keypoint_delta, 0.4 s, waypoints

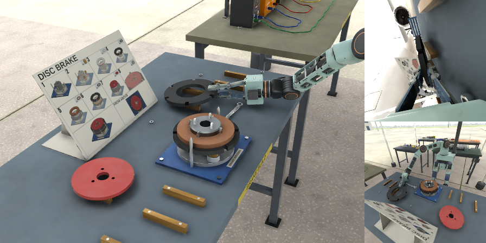R 99 710 1329, -98 11 17, 11 99 -3, 14. Base. Camera 758, -1 53 84, 100 3 0

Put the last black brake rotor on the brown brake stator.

R501472499503482500496456501 B500500500
